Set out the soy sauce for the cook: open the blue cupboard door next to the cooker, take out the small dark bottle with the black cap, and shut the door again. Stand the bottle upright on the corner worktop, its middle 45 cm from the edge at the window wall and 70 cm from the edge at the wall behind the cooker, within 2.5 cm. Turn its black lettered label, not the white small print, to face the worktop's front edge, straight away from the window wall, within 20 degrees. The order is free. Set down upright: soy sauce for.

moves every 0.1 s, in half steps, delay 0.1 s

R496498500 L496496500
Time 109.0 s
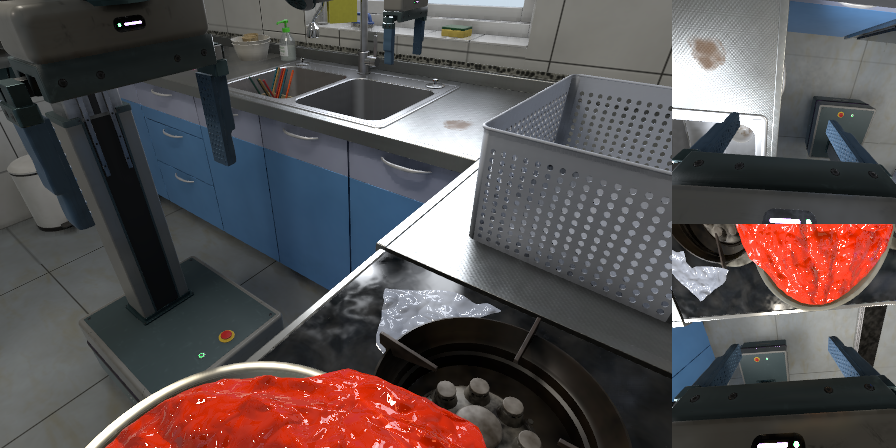C533 R460536323500600500435500424110e396515377 L533553505500600500435500424110e472517569

R490512503498500498500 L498508500504500496500
R480534507494500494500 L498528498511500489460
R463558514489502489500 L496554494519500481460
R451574521485502485500 L495572490528498473460
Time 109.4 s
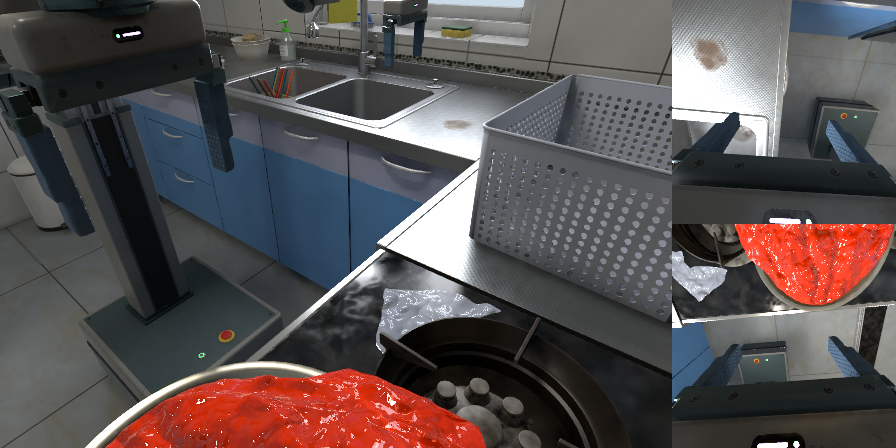C533 R458540324502600498435499424110e392519379 L534557505504600504435506424091e470521566

R438580527483502483500 L491584485534498470460
R430582532481500481500 L489590483538498466460
R424576540481500481500 L487592483540498466474
R419570546479500481500 L487592481542498464500
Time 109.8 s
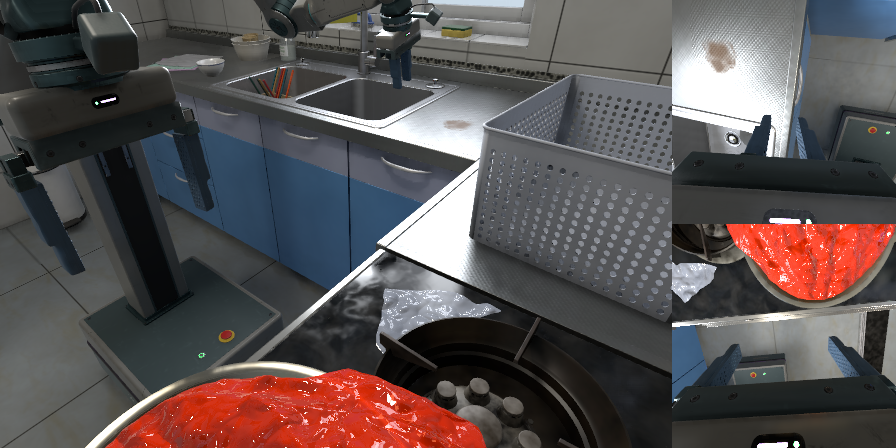C533 R450551327510599489435498424110e383530386 L533568503518597519438526426026e462532556

R417558552479500481500 L485592481542498464500
R415548555479500481500 L483590481542500464500
R413536557479498483500 L483588481544500464500
R415526559481498483500 L483586481544500464500
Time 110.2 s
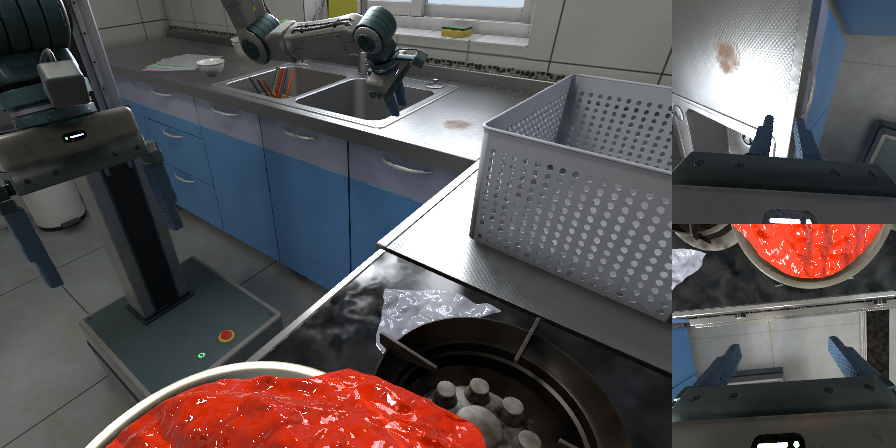C533 R436561336521595477434496425110e361545402 L531585500535584542448555435026e443546535

R421516556483498485500 L485584481544502464500
R433508550485498487500 L485582481542502464500
R452502537489498489500 L487578483540504466500
R471500522 L491574485538504470500
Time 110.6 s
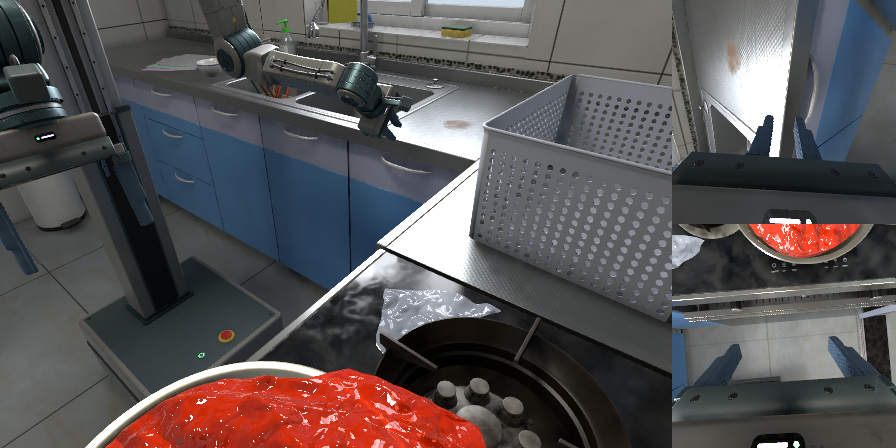C533 R425563344528591469435495424110e346550413 L529598497549564559460577450026e432550521

L493564490531504474500
L494554492527504479500
L496538494519504485500
L496520496511502491500
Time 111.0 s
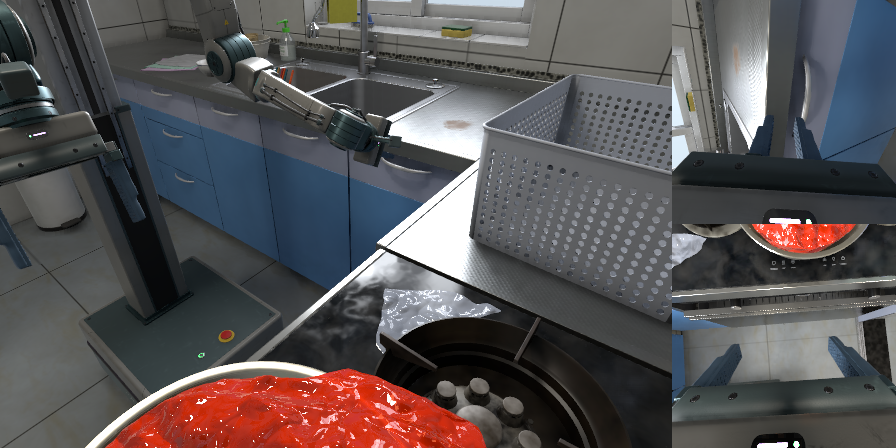C533 R424564345530590468435495424110e343551415 L529606496556549567468587463026e431550514

hold
hold
hold
hold
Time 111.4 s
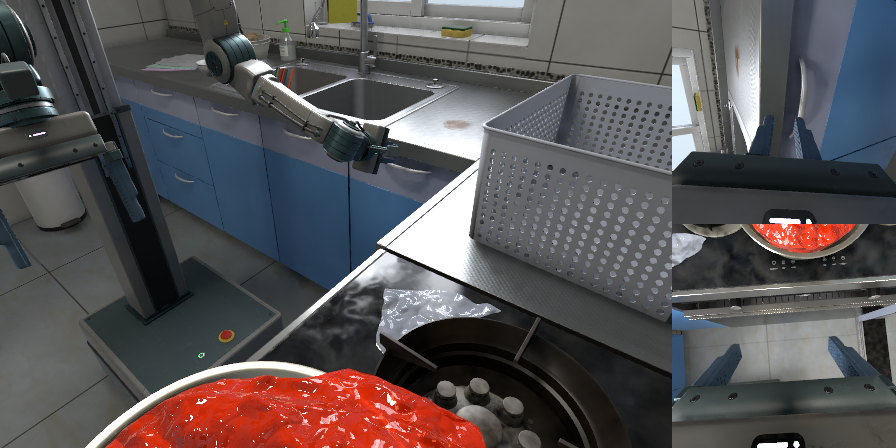C533 R423564345530590468435495424110e343551415 L528608495558545568471589466026e431550511

hold
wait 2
R498496502 L498496504
hold
R498496502 L498496504
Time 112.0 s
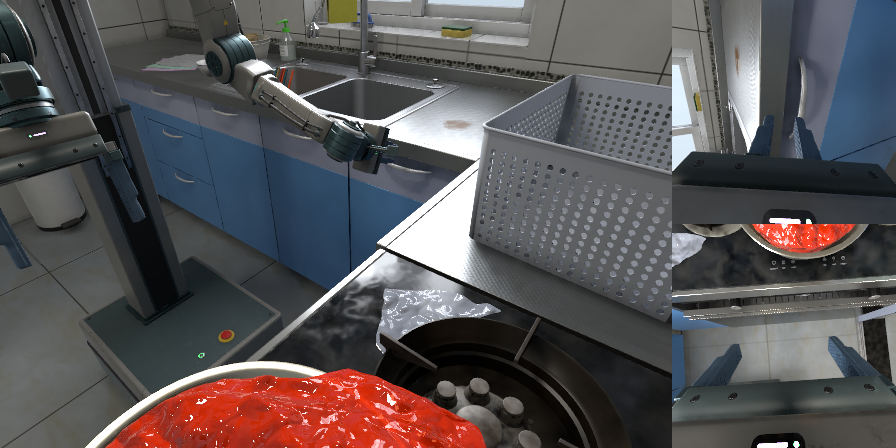C533 R424564345530590468435495424110e343551415 L528608495558545568471589465026e431550511

hold
hold
hold
R498508502e502512498 L500510502e502512498
R498526502e502528498 L500526502e502528498
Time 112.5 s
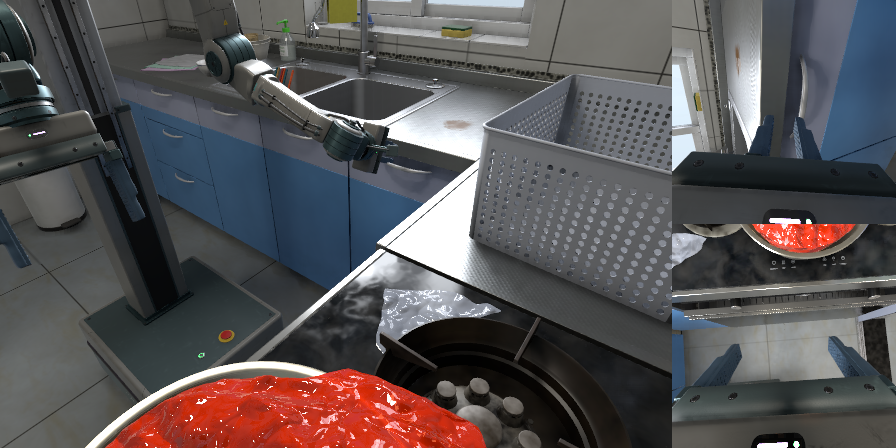C533 R423564345530590468435495424110e343551415 L528608496558545568471589465026e431550511

R498544502e502544498 L500544502e504544498
R498554500e502554498 L498552500e502554498
R500550500e504554498 L498550500e502554498
R498536500e504542498 L498536500e500542498
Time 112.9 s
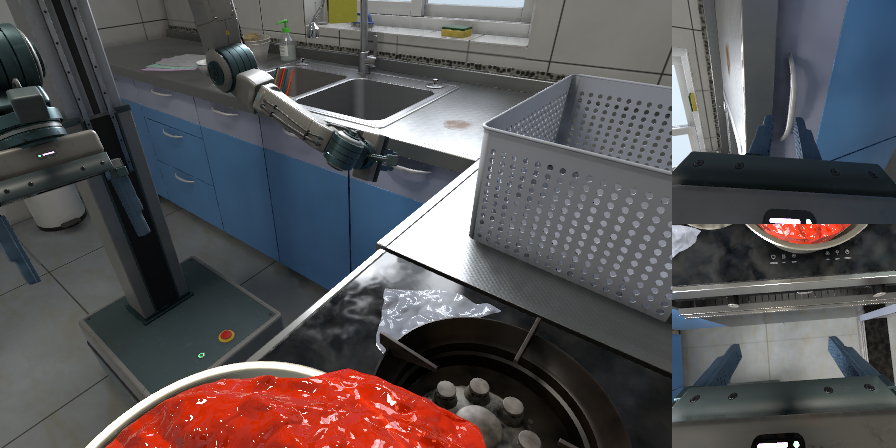C533 R423571345530590468435495424110e343558415 L528616496558545568471589466026e431557511

hold
hold
R498500502
hold
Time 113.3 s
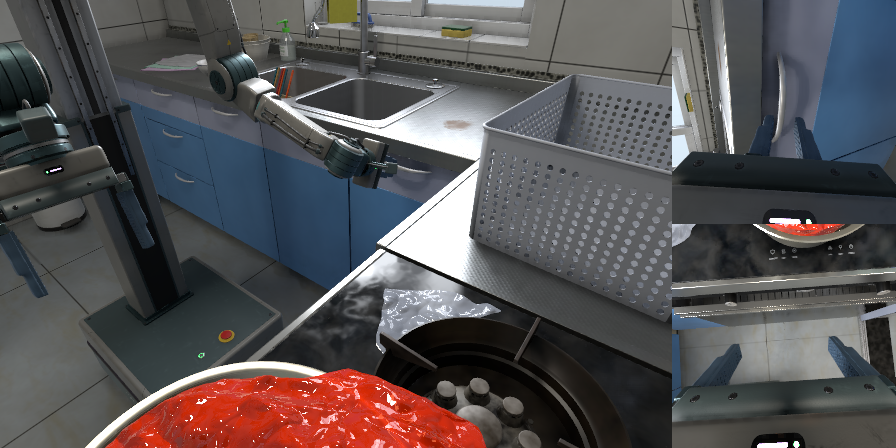C533 R423574345530590468435495424110e343561415 L528618496558545568471589465026e431561512

hold
L502500504
L513508517
L528518532
L538526542
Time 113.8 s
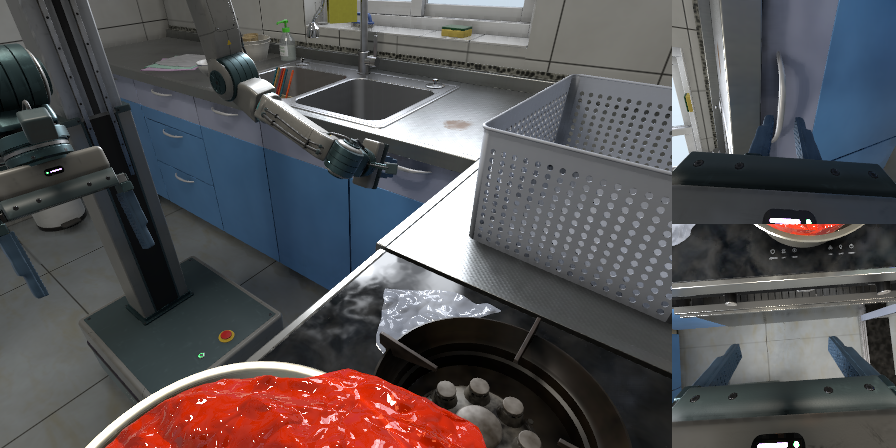C533 R423574345530590468435495424110e343561415 L529619497558545568471589466026e432560512

L540528544
L534522538
L526514531
L515508521
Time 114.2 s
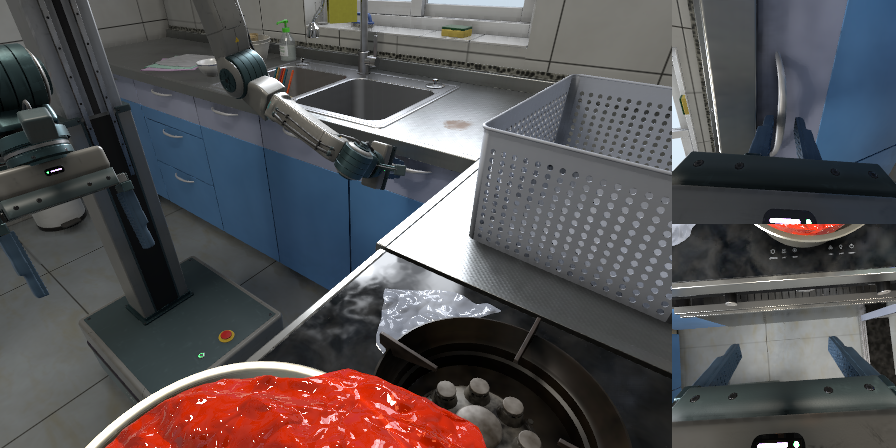C533 R424574345530590468435495424110e343561415 L535623503558545568471589466026e438559514

L507502512
hold
L500498502500500500475
hold
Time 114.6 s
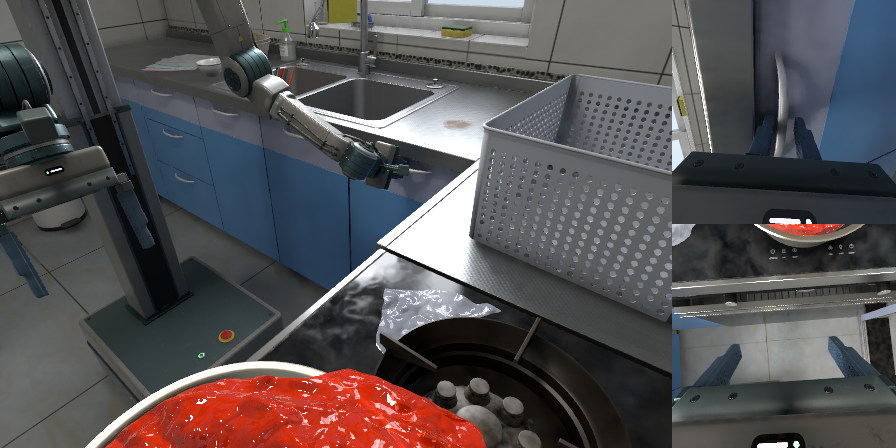C533 R423574345530590468435495424110e343561415 L537624505558545568471589466026e439559515

hold
hold
hold
hold
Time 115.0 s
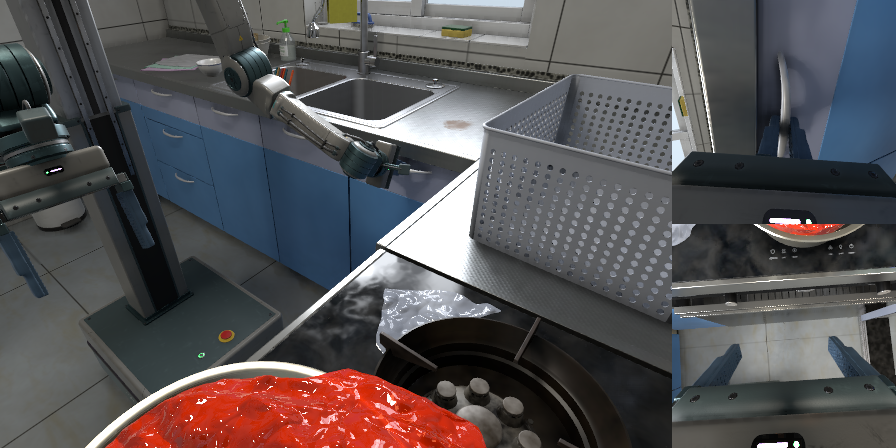C533 R423574345530590468435495424110e343561415 L537624505558545568471589466011e439559515

L496500498
L488500491496504502500
L481500483496510504500
L467500474494518506500
L454500465492526508500
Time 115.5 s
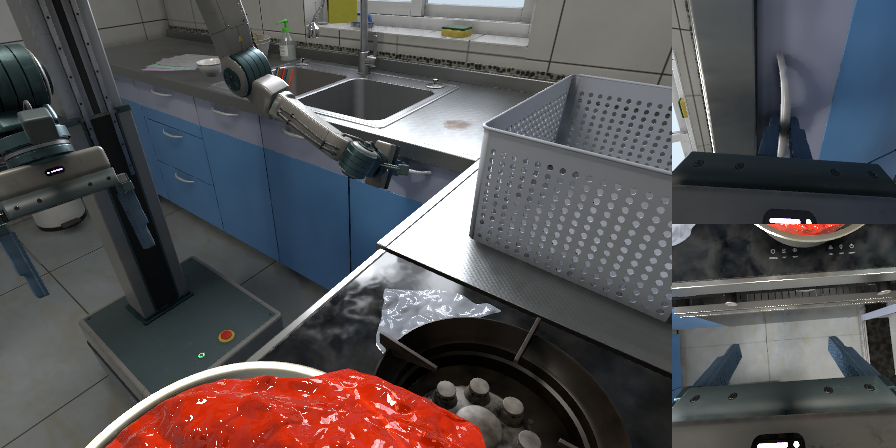C533 R424574345530590468435495424110e343561415 L536624505559545567469589467011e438559516

L440500457491534512500
L430500456491538514500
L422500458493542514500
L416500459493544516500
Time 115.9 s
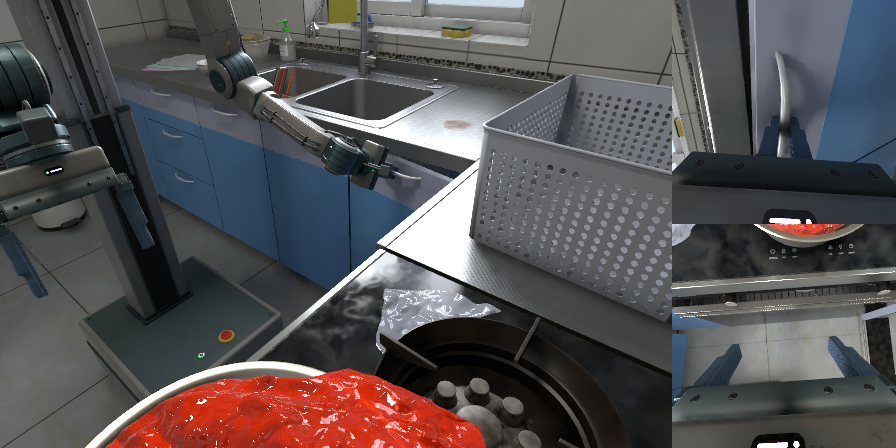C533 R423574345530590468435495424110e343561415 L528624498567552553457585471011e423562522

L410500465493546516500
L405500471495548518500
L403500479495548518500
L403500485497548518500
